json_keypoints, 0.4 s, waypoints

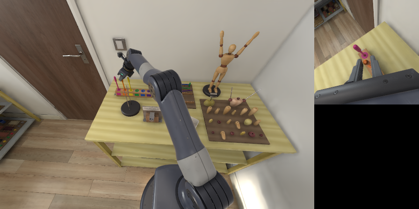R 657 446 162, 20 55 -81, 94 -33 1, 22. Base. Head 4 50. Camera 19 160 662, 64 4 -77, 7 -100 0
{"arm": {"points": [633.8, 380.7, 259.8, 637.6, 453.2, 162.0, 677.1, 439.4, 162.3]}, "base": [0.0, 0.0, 0.000], "head": [0.070, 0.871]}

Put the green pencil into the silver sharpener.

{"arm": {"points": [632.9, 365.6, 287.3, 636.2, 437.5, 189.0, 675.5, 423.4, 188.9]}, "base": [0.3, 0.6, 0.001], "head": [0.070, 0.868]}
